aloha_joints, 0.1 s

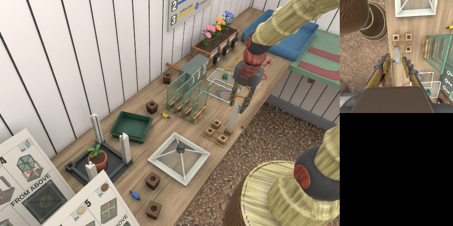R joints 56 -5 35 111 1 38 -133, 286 -351 185, 0 0 -100, 97 -25 0, 36. Torso joints 256. Camera 290 434 879, 23 -65 -72, -92 -38 5
[0.985, -0.089, 0.614, 1.940, 0.023, 0.662, -2.321, 0.27, 0.256]

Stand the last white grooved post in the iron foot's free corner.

[0.983, -0.055, 0.646, 1.936, 0.024, 0.601, -2.320, 0.10, 0.256]
